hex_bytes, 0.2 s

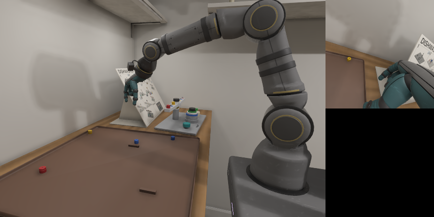R -122 135 684, -10 99 -8, -61 0 79, 36, tips 13 6 105, 12 72 105, 5 37 63. Base. Camera 283, 1 23 97, 100 -3 0

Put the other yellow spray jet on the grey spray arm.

93E9758F87AB8709BCC3D7FF8767FF8017997FF800800800800800800
